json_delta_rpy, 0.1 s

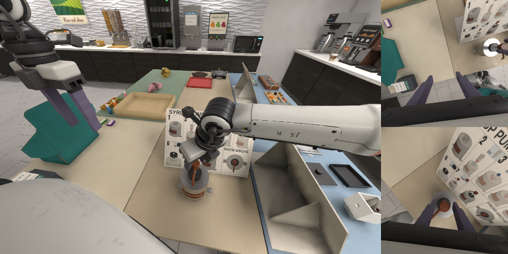R 385 164 196, 14 26 -96, 89 -47 0, 52. L 242 459 357, 0 0 -100, 25 -97 0, 74. Base. Head 30 40. Camera 144 42 589, 66 38 -64, 50 -87 0

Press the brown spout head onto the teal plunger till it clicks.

{"right": {"position": {"x": 0.2, "y": -7.3, "z": 10.9}, "rotation": {"roll": -0.3, "pitch": 0.1, "yaw": -0.5}}}
